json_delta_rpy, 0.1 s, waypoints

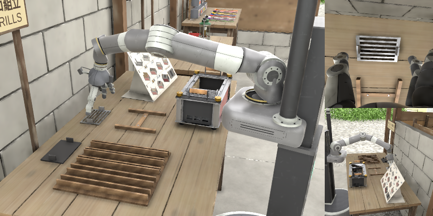R 797 74 80, 17 2 -98, 27 -96 3, 152, tips 0 -93 176, 30 122 159, 0 90 178, -30 124 157. Base. Camera -189 1216 724, 44 -80 -41, -87 -49 1

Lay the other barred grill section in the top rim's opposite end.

{"arm": {"position": {"x": 4.5, "y": 1.4, "z": -27.1}, "thumb": {"thumb_x": 0.0, "thumb_y": 0.2, "thumb_z": 0.1}, "index": {"index_x": 0.0, "index_y": 3.4, "index_z": -3.3}, "middle": {"middle_x": 0.0, "middle_y": -0.1, "middle_z": 0.1}, "ring": {"ring_x": 0.0, "ring_y": 0.1, "ring_z": -0.1}}}
